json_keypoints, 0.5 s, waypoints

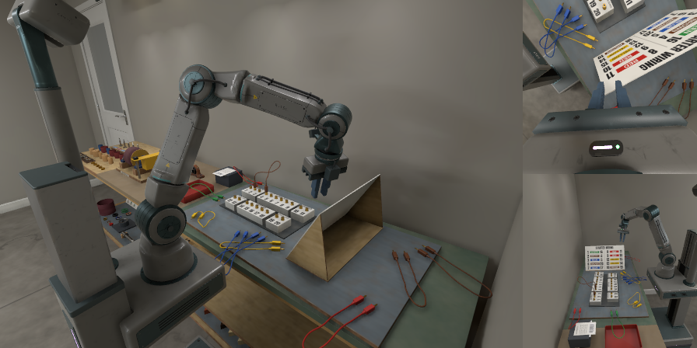R 384 -317 288, 18 24 -95, 88 -47 4, 20. Base. Camera -260 -674 629, 69 62 -36, 65 -75 -4
{"arm": {"points": [363.0, -346.3, 402.1, 366.5, -307.5, 286.8, 401.6, -326.4, 288.4]}, "base": [0.0, 0.0, 0.000]}

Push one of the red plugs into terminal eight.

{"arm": {"points": [311.4, -412.0, 376.3, 332.6, -366.2, 265.6, 358.3, -396.7, 265.1]}}
